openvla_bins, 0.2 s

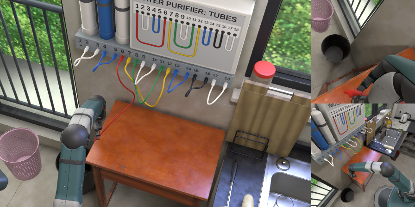R -274 154 1917, 3 93 36, -9 -35 93, 2, tips 15 34 124, 16 58 126, 6 44 63. Base. Camera 1649, 4 -63 -78

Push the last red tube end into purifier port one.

128 128 128 129 128 127 0 129 133 125 130 122 124 128 129 128 128 128 128
